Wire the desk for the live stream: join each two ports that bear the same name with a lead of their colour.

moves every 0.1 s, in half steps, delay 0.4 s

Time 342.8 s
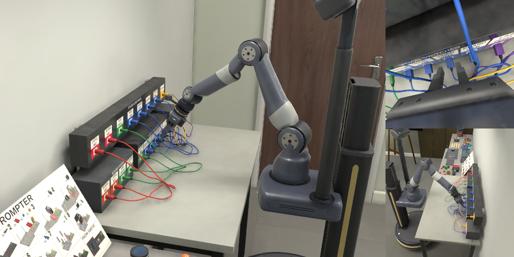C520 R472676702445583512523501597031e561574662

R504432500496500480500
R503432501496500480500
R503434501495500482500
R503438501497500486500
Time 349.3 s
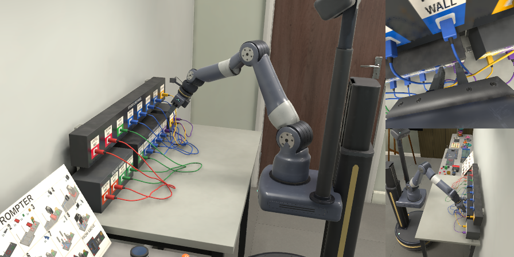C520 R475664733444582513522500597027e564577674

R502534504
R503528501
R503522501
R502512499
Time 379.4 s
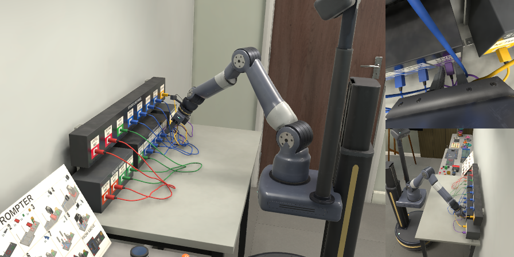C520 R475684736443581514522499598026e557585681

hold
R506498499
R510500497
R516500496
R520500496
R522496495499498494500
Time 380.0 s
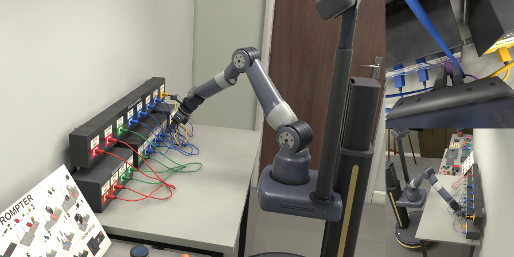C520 R475684736443581514522499597016e557585681

R522496495498500488500
R516496496
R510498497
hold
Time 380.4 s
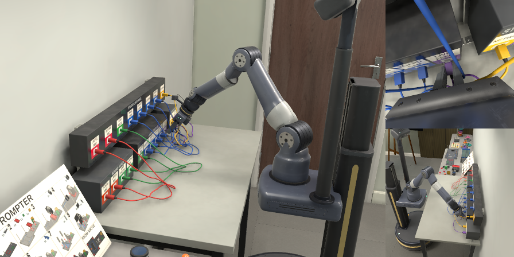C520 R477684735442581514522499598016e558584681

hold
hold
R498500501497500499500
R494500501
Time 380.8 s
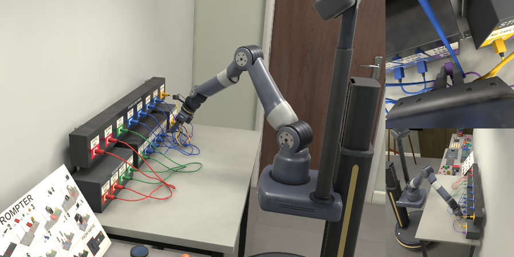C520 R480684734447584513522499598016e560583680

R492500502
R489498501
R488498502
R489498501
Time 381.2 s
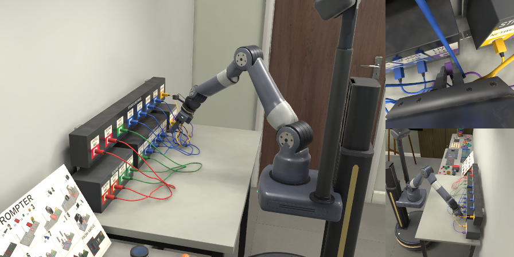C520 R480684735447584512522500598016e559583681

R490498503
R490500503
R486500503
R484500504501500502500
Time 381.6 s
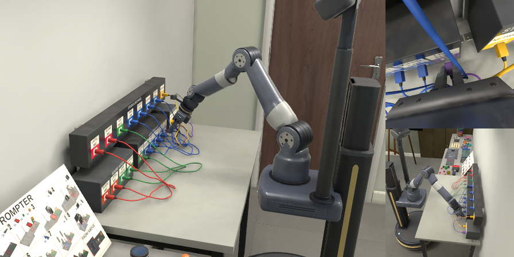C520 R478684735447584512522500598016e558584681

R484500504502500504500
R480498504
R476498506502500504500
R470498507
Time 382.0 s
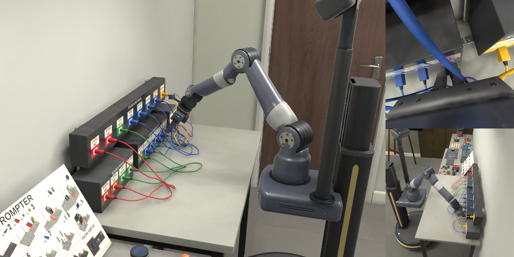C520 R475684736447584512522500598016e557586681

hold
R471498509504498507500
hold
hold
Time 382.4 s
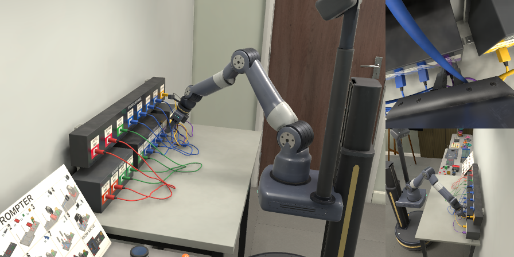C520 R475684736448584512522500597016e556586682

R481498506502500504500
R490498503500500500500
R494498501
R497498499
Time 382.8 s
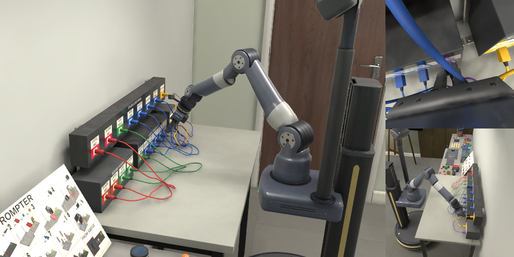C520 R475684736448584512522500597016e556586682

R497498499
R499498498
hold
hold
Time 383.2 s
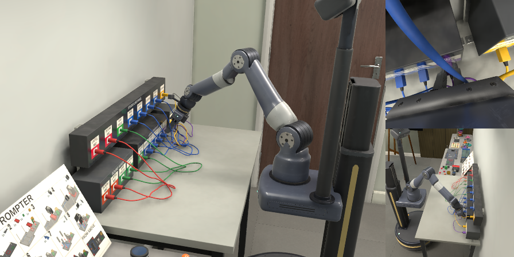C520 R475684736449585512523500597016e556586681

R499498498498498501511
hold
hold
hold
R503496501
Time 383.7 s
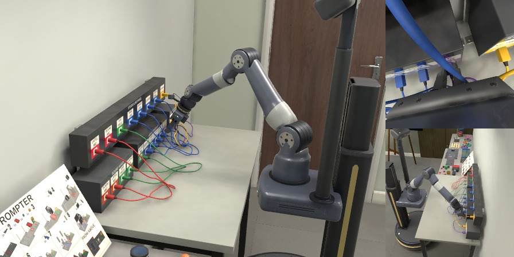C520 R475684736448585512523500597016e556586681

R503490501
R502482499
R502478499
R500478500
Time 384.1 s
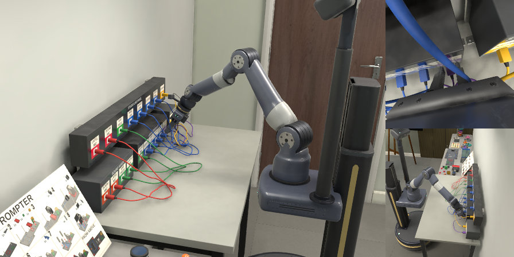C520 R475684735448585511522501598027e556586682

R500484500
R500490500
hold
hold
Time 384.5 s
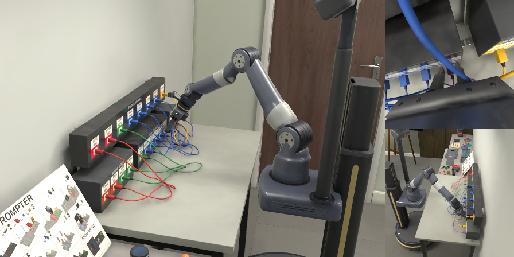C520 R475681735448585511522501598027e557585681

R502498499
hold
R502492499
R502484499
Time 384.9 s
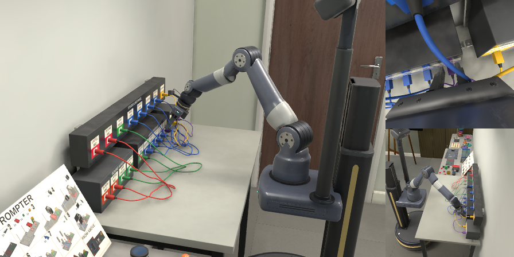C520 R475679736448585511522501598027e558584680

R500466496
R500446491
R505430484
R512424475
R517420473
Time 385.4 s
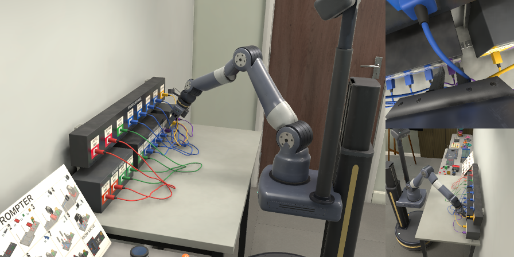C520 R475676736448585511522501598027e558583680

R522420474500502500500
R526418472500502500504
R525418470500500500500
R518428463
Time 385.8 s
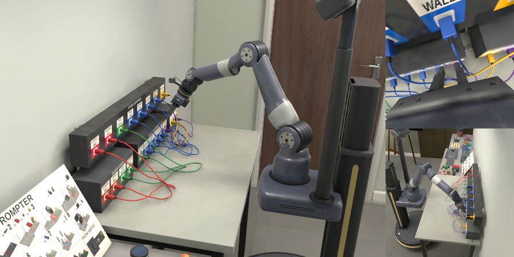C520 R476661731448584511522501598027e563577674

R507440446
R496454429
R487466423
R484478420
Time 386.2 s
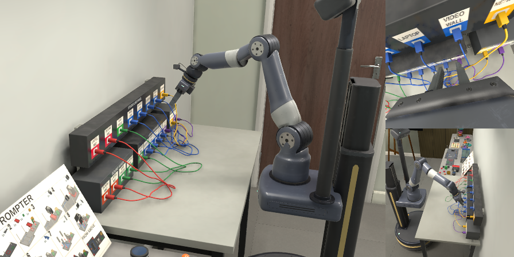C520 R481644725448584511523501597031e572570666

R480484418500500500500
R476488419
R474492419
R473496417
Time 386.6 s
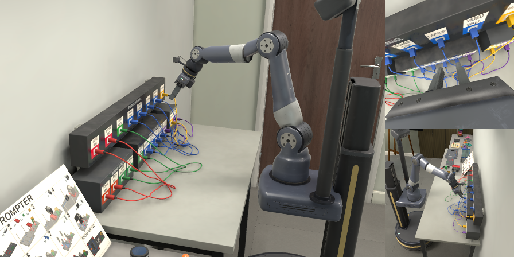C520 R480634710448584511523501597031e578565657

R472498420
R468502422500500500500
R463506424
R455508426
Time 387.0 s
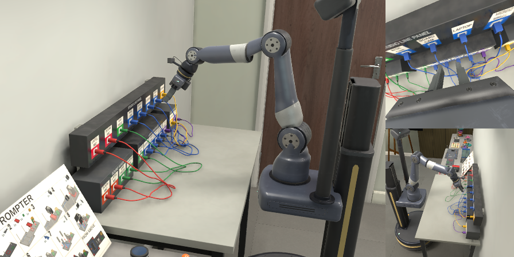C520 R475632691448584512523501597031e580563650

R449512432
R444520444
R444524456501500502500
R448524467
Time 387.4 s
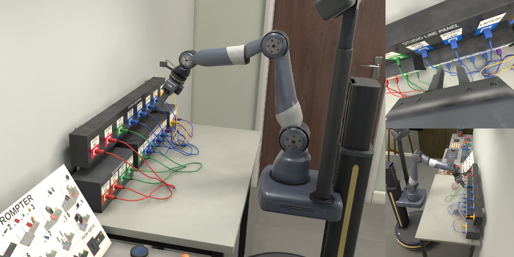C520 R468633674448585512523501597031e578563646

R456520478
R467516490
R479510495
R490506499
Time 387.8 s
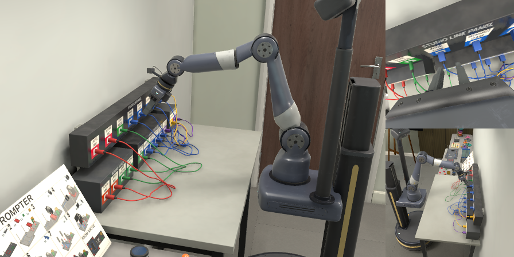C520 R456638662448584512523500597031e569566643

hold
hold
R503498501
hold
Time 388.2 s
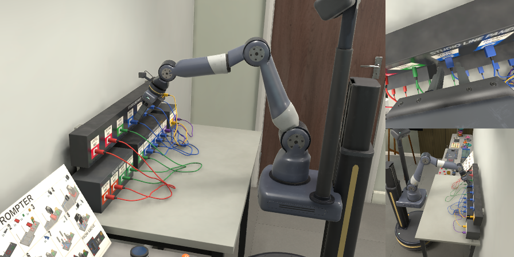C520 R449641660448584512523500597031e561570643

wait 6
R502498504
hold
R503500501
hold
R500500500
R493508504501500502500
